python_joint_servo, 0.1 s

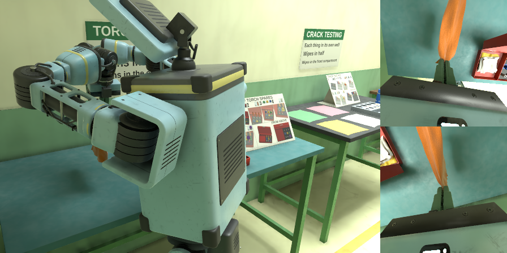R joints 118 20 -114 50 -55 96 -118, 562 -204 328, -15 11 -98, 57 82 1, 3. L joints 110 4 -82 94 -87 91 55, 384 -81 331, 18 -12 -98, -58 -82 -1, 2. Torso joints 519. Base. Camera -391 793 665, 40 -86 -32, -90 -43 4
right.servo_j([2.058, 0.342, -1.985, 0.865, -0.960, 1.672, -2.065])
right.gripper.move(0.003)
left.servo_j([1.913, 0.078, -1.437, 1.643, -1.522, 1.584, 0.968])
left.gripper.move(0.002)
torso.move(0.519)
base.move(0.000, 0.000, 0.000)

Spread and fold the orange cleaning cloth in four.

right.servo_j([2.054, 0.332, -1.984, 0.849, -0.959, 1.675, -2.070])
left.servo_j([1.911, 0.083, -1.437, 1.642, -1.521, 1.584, 0.963])
left.gripper.move(0.003)
base.move(-0.008, -0.007, 0.034)
